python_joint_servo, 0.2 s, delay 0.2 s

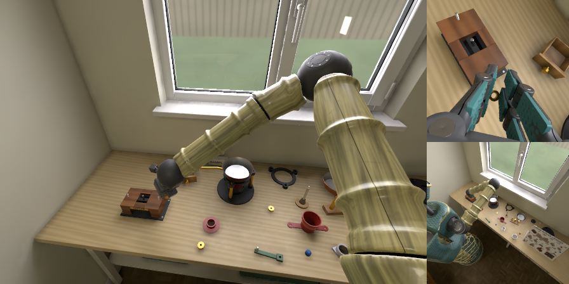R joints 112 18 52 118 56 47 91, 683 87 163, 47 23 -85, 44 -90 0, 15. Torso joints 771. Base. Camera 136 -16 785, 79 -15 -59, -18 -98 0
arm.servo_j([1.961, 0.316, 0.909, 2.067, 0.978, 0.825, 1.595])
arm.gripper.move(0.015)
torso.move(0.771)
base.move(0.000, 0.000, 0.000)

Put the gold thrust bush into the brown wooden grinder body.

arm.servo_j([1.920, 0.167, 0.943, 1.878, 1.069, 0.750, 1.474])
arm.gripper.move(0.008)
